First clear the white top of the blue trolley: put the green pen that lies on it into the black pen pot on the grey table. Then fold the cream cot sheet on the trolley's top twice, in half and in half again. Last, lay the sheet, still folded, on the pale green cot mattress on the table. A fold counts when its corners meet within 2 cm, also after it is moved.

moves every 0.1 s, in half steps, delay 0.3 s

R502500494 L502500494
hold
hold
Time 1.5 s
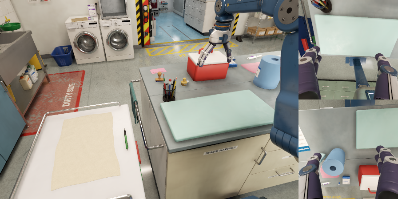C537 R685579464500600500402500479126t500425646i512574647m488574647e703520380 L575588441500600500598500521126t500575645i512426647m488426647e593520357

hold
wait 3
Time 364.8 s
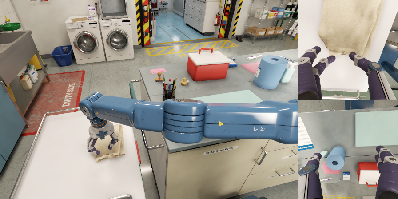C537 R685564464500600500402500479126t500425646i512574647m488574647e703504379 L451648367501600504596498527049t500511646i512427646m488461647e519571320

hold
hold
L510504482498496499500
L504518482497492497500
L504522489497492497500
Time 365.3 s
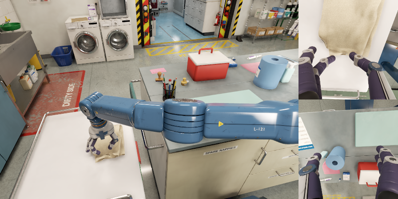C537 R685564464500600500402500479126t500425646i512574647m488574647e703504379 L451648367501600504596498527054t500511646i512419643m488461647e519571320

L506520494
L511518493500498500500
L512514489
L513504487
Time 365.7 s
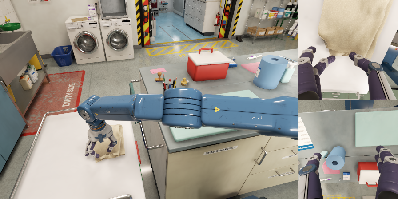C537 R685564464500600500402500479126t500425646i512574647m488574647e703504379 L449652366503600502595496531054t500511646i512418643m488461647e519570329

hold
hold
hold
L513496487499498504500
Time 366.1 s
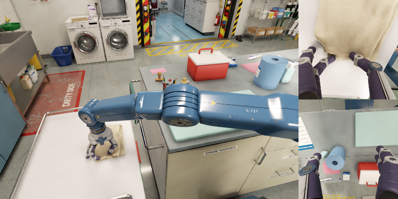C537 R685564464500600500402500479126t500425646i512574647m488574647e703504379 L449656366503600502595496531054t500511646i512418643m488462646e519572333

L515496488498498506500
L515496488499500504500
hold
hold
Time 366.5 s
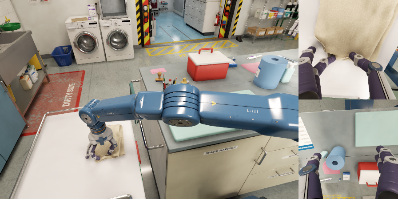C537 R685564464500600500402500479126t500425646i512574647m488574647e703504379 L449656366502600501595498532053t500511646i512418643m488462646e519571332

Lt500512500
hold
Lt500513500
Lt500509500
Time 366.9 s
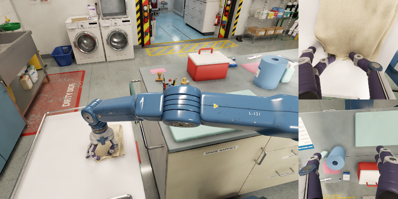C537 R685564464500600500402500479126t500425646i512574647m488574647e703504379 L449656366500600500595500531053t500510646i512418643m488461646e519570330

hold
hold
hold
hold
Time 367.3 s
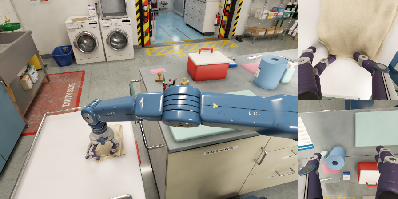C537 R685564464500600500402500479126t500425646i512574647m488574647e703504379 L449656366500600500595500531065t500523645i512418643m488462646e519570330

hold
Lt500520501
hold
hold
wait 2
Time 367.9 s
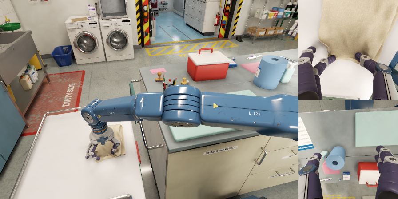C537 R685564464500600500402500479126t500425646i512574647m488574647e703504379 L449656366500600500595500531069t500527645i512418643m488462646e519570330

hold
hold
hold
hold
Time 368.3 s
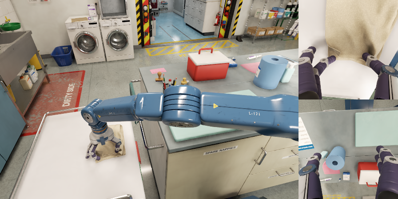C537 R685564464500600500402500479126t500425646i512574647m488574647e703504379 L449656366500600500595500531085t500543646i512418643m488462646e519570330

L512494483501498492500
L511490487505498487500
L512492496
L514494496503502497500
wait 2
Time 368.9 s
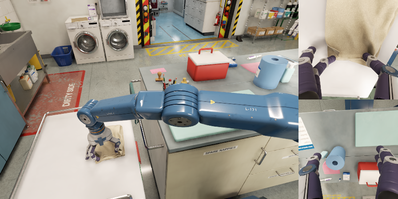C537 R685564464500600500402500479126t500425646i512574647m488574647e703504379 L449656366505600502594494532086t500544646i512418643m488462646e519573335

hold
Lt500512500
hold
hold
hold
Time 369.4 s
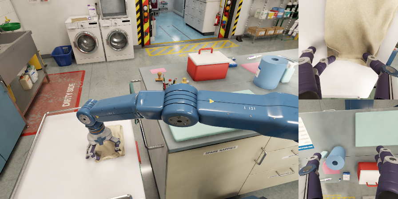C537 R685564464500600500402500479126t500425646i512574647m488574647e703504379 L449656366506600503595494531086t500544646i512418643m488462646e520574336

hold
hold
hold
hold
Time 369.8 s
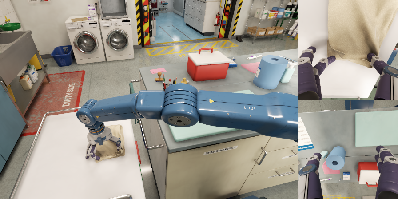C537 R685564464500600500402500479126t500425646i512574647m488574647e703504379 L449656366506600503595494531098t500555646i512418643m488462646e520574336

hold
L514488490
L514480490
L515466488
L517456489500496500500
L517460493499486502500
L520468498498476506500
L521478505499464508500
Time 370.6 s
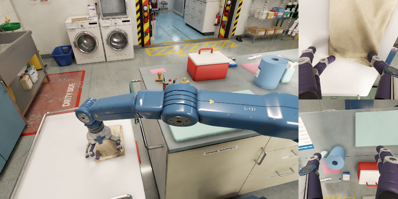C537 R685564464500600500402500479126t500425646i512574647m488574647e703504379 L449653366506600503595493531099t500555646i512418643m488461647e519572335

L523484508499454508500
L522488503499454508500
L521490501500462506500
L518490496501478504500
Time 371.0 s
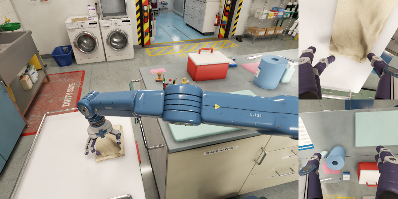C537 R685564464500600500402500479126t500425646i512574647m488574647e703504379 L450648369502600503586497551099t500555646i512418643m488461647e519568326

hold
hold
hold
hold
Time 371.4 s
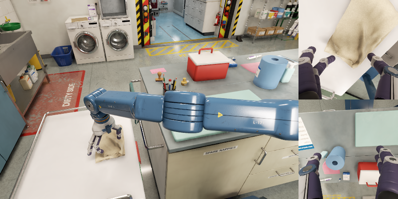C537 R685564464500600500402500479126t500425646i512574647m488574647e703504379 L451647371497600502573500569099t500555646i512418643m488461647e519568323

hold
L514490484
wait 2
Lt500490500i500506503m500503500
Lt500476500i500506502
Lt500478501i500517507m500503500
Lt500476498i500516505
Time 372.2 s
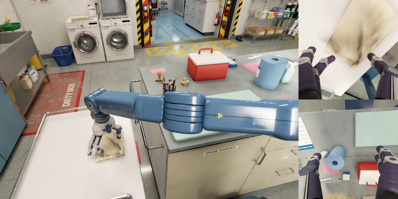C537 R685564464500600500402500479126t500425646i512574647m488574647e703504379 L451647371497600502573500569099t500555646i512418643m488461647e519568323

Lt500478497i500515504
Lt500479496
Lt500482496i500508501
Lt500483496i500508501
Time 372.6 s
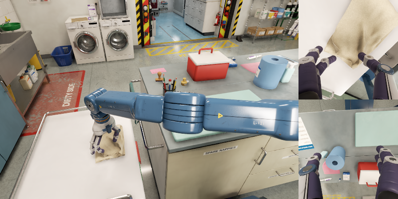C537 R685564464500600500402500479126t500425646i512574647m488574647e703504379 L451647371497600502573500569063t500529646i512434649m488463647e519568323

Lt500484495i500507500
Lt500487496i500506500
Li500505499
Li500506499
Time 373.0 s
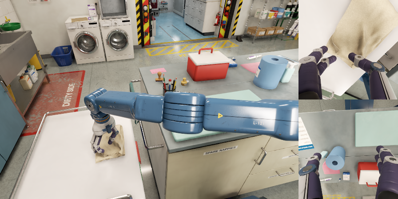C537 R685564464500600500402500479126t500425646i512574647m488574647e703504379 L451647371497600502573500569032t500504640i512445651m488464647e519568323

Li500500498
Li500506499
Li500506499
Li500508499
Li500507498
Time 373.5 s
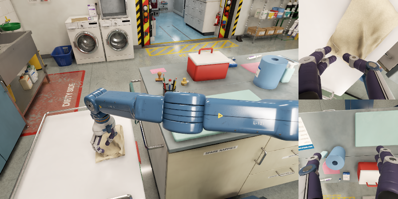C537 R685564464500600500402500479126t500425646i512574647m488574647e703504379 L451647371497600502573500569021t500496638i512451649m488464647e519568323

Li500506498
hold
hold
hold
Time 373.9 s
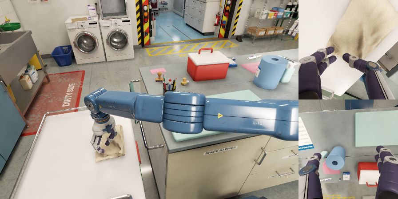C537 R685564464500600500402500479126t500425646i512574647m488574647e703504379 L451647371497600502573500569016t500496638i512461647m488464647e519568323

hold
L523496493501496498500
L532502500499492496500
L535504503500490494500
L536504506502490494500
L534504505502490494500
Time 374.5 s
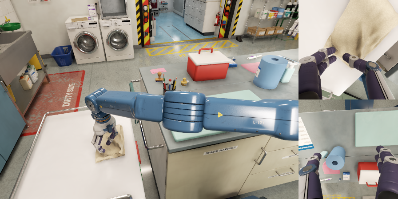C537 R685564464500600500402500479126t500425646i512574647m488574647e703504379 L452648373498600502571500570016t500496638i512462647m488464647e519568324

L530506498501490496500
L520508490502492501500
L514508484504494506500
L511510480504496508500
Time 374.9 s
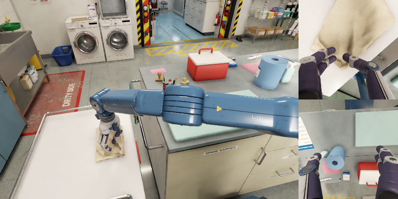C537 R685564464500600500402500479126t500425646i512574647m488574647e703504379 L457651377503600503566496575016t500496638i512462647m488464647e520566327

L511508480504496508500
L511500480
hold
hold
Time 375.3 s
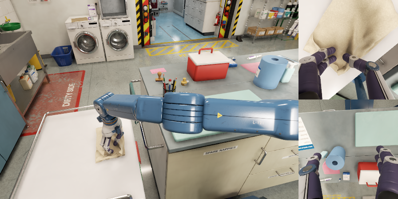C537 R685564464500600500402500479126t500425646i512574647m488574647e703504379 L457655377499600505563497577016t500496638i512462647m488464647e519569324

hold
L514492484i500490500
Li500482500
hold
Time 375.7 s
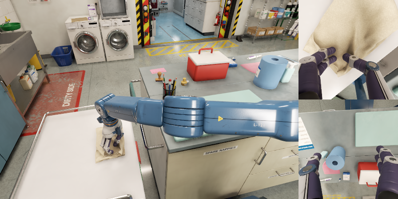C537 R685564464500600500402500479126t500425646i512574647m488574647e703504379 L457656377497600505563498578015t500496638i512462647m488464646e519570322

Li500487500
Li500490500
Li500492500
hold
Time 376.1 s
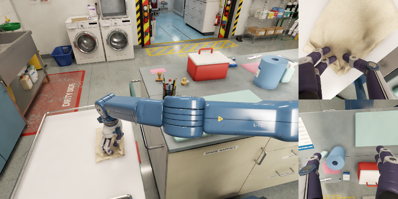C537 R685564464500600500402500479126t500425646i512574647m488574647e703504379 L457656377497600505563498578022t500496638i512448647m488464646e519570322

hold
hold
hold
L513486481
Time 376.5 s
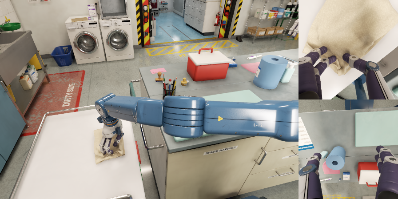C537 R685564464500600500402500479126t500425646i512574647m488574647e703504379 L457656377497600505563498578026t500496638i512443647m488463646e519570322

L512480479
L506480475500500500500
L505480472498500499500
L506482470
L505484472498500499500
hold
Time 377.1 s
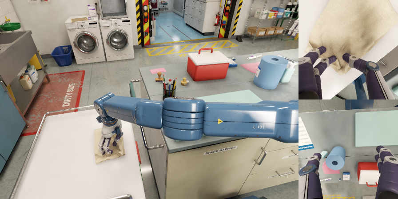C537 R685564464500600500402500479126t500425646i512574647m488574647e703504379 L456655376498600505563498578027t500496638i512440647m488464647e519570321

hold
hold
hold
L510490478
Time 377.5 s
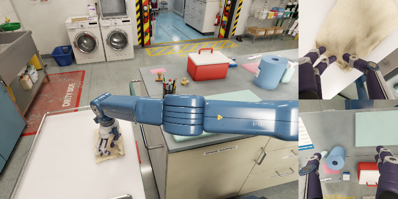C537 R685564464500600500402500479126t500425646i512574647m488574647e703504379 L455654374499600503563498578027t500496638i512440647m488464647e519569323

L505490472498500499500
L504492470
L505492472497500501500
L506494475
L508498477
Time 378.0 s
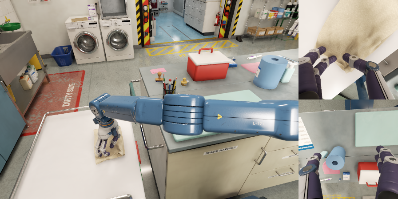C537 R685564464500600500402500479126t500425646i512574647m488574647e703504379 L454654372499600503563499578027t500496638i512440647m488464647e519569324

L511500480
L511500485
hold
hold
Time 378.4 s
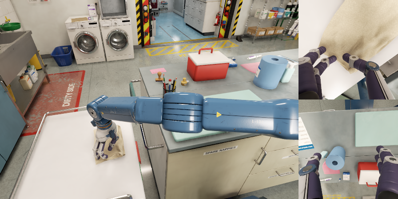C537 R685564464500600500402500479126t500425646i512574647m488574647e703504379 L452655370499600501563500578027t500496638i512440647m488464647e519570325

L513494486
hold
hold
L513486486
